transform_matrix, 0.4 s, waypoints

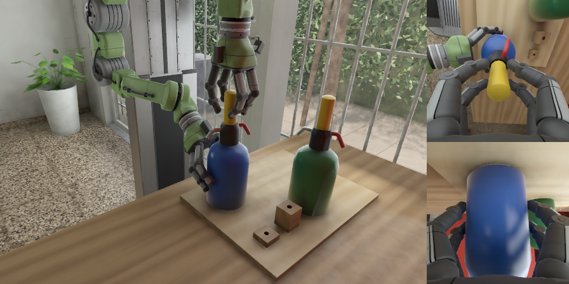R 484 -115 78, 80 11 -59, -13 99 0, 89, tips 19 -54 147, 18 51 147, -18 53 147, -18 -56 147. L 494 -114 256, 0 0 -100, 99 14 0, 26, tips 19 21 147, 18 -21 147, -18 -21 146, -18 21 146. Base. Camera 983 -494 478, -74 51 -44, 56 83 2
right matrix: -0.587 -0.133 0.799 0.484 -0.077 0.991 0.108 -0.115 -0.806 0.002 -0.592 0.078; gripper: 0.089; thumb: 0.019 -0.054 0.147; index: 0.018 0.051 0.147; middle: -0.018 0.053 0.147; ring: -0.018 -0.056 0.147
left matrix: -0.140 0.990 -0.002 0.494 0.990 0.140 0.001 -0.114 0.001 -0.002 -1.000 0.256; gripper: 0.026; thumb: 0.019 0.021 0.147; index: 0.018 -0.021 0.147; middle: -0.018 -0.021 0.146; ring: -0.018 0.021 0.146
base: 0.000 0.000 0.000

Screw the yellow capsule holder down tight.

right matrix: -0.587 -0.136 0.798 0.484 -0.082 0.991 0.109 -0.115 -0.805 -0.001 -0.593 0.078; gripper: 0.075; thumb: 0.019 -0.046 0.148; index: 0.018 0.032 0.147; middle: -0.018 0.032 0.147; ring: -0.018 -0.029 0.147
left matrix: -0.837 0.547 -0.001 0.494 0.547 0.837 0.006 -0.114 0.005 0.005 -1.000 0.255; ring: -0.018 0.021 0.147
